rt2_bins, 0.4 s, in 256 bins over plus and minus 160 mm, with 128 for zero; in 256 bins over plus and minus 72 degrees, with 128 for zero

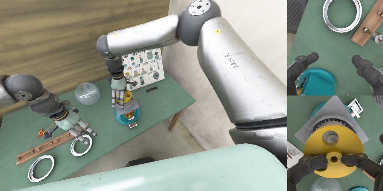R 522 43 223, -4 -1 -100, -93 36 3, 18, tips 0 -20 129, 23 78 145, 0 16 130, -23 89 140. L 377 280 189, 0 0 -100, 69 72 0, 55, tips 0 38 145, 23 -103 129, 0 -35 146, -23 -102 129. Base. Camera 126 -11 726, 59 -10 -80, -17 -99 0

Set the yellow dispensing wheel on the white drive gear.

0 128 128 123 128 128 128 248 128 128 128 128 128 128 128 128 128 128 128 128 128 128 128 128 128 128 143 128 128 128 128 128 128 128 128 128 128 128 128 128 128 128
